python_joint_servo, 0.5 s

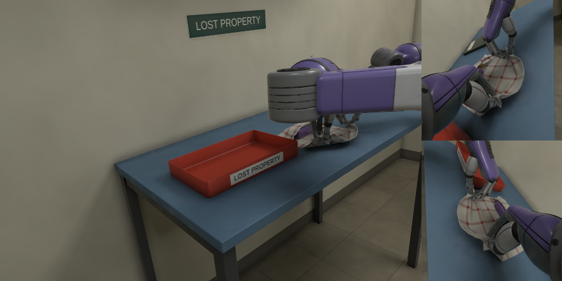R joints 105 52 -72 127 66 -67 30, 465 -74 45, 0 0 -100, 71 71 0, 0, tips 16 43 121, 21 58 124, 4 57 124, -12 55 122. L joints 126 53 -96 127 68 -54 36, 461 74 44, -1 0 -100, -71 71 1, 0, tips 15 -44 122, 21 -57 125, 4 -55 124, -13 -53 122. Torso joints 331. Base. Camera -60 854 381, 78 -52 -33, -59 -80 -12
right.servo_j([1.832, 0.905, -1.260, 2.212, 1.145, -1.165, 0.524])
right.gripper.move(0.000)
right.move_thumb(0.016, 0.043, 0.121)
right.move_index(0.021, 0.058, 0.124)
right.move_middle(0.004, 0.057, 0.124)
right.move_ring(-0.012, 0.055, 0.122)
left.servo_j([2.192, 0.933, -1.679, 2.222, 1.193, -0.950, 0.633])
left.gripper.move(0.000)
left.move_thumb(0.015, -0.044, 0.122)
left.move_index(0.021, -0.057, 0.125)
left.move_middle(0.004, -0.055, 0.124)
left.move_ring(-0.013, -0.053, 0.122)
torso.move(0.331)
base.move(0.000, 0.000, 0.000)

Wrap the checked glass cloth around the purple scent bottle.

right.servo_j([1.899, 0.849, -1.209, 2.123, 1.167, -1.243, 0.631])
right.move_thumb(0.017, 0.051, 0.118)
right.move_index(0.020, 0.051, 0.122)
right.move_middle(0.004, 0.055, 0.123)
right.move_ring(-0.012, 0.056, 0.122)
left.servo_j([2.236, 0.901, -1.622, 2.158, 1.221, -1.013, 0.734])
left.move_thumb(0.017, -0.054, 0.118)
left.move_index(0.020, -0.048, 0.122)
left.move_middle(0.005, -0.053, 0.123)
